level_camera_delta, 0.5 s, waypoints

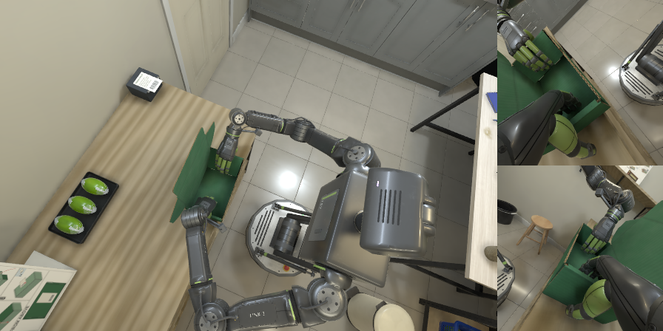R -2 998 343, -4 97 -24, -34 -23 -91, 72, tips 15 8 125, 21 93 126, 4 98 126, -12 92 121, -28 94 107. L -88 1004 110, -13 95 -27, -37 -30 -88, 77, tips 15 -1 125, 21 -93 125, 4 -93 125, -12 -93 122, -28 -92 108. Base. Camera 1885, 8 94 32, 100 -9 0

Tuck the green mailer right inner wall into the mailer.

R500502500503500499495t500502499i500496499m500499500r500498500l500498500 L500500500500500500498t500501500i502504501m500500500r500500500l500499499 B500500500
